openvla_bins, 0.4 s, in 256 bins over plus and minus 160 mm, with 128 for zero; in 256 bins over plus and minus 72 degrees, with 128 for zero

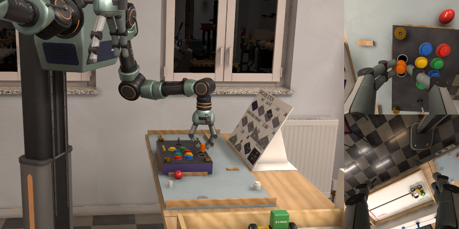R -148 -141 1071, -3 97 23, 31 -21 93, 126, tips 0 -75 146, 12 74 147, -12 74 147. L 122 121 1847, -2 97 24, -99 1 -13, 19, tips 0 19 145, 12 -18 146, -12 -17 146. Base. Camera 649, 2 -97 -23

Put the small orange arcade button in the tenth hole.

128 128 128 128 128 128 255 128 128 128 128 128 128 128 128 128 126 135 124 127 129 128 9 128 128 128 128 128 128 128 128 128 128 128 128
